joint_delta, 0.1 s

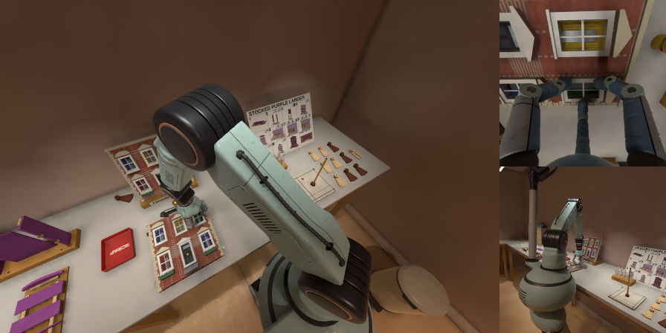R joints -30 41 109 -4 26 65, 404 237 41, 0 0 -100, 86 -52 0, 39, tips 0 -28 146, 24 14 146, -24 14 146. Torso joints 318. Base. Camera 34 173 745, 55 -31 -78, -49 -87 0

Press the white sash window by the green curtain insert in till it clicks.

R499482506498511503474t500506498i492496497m508495497 B500500500
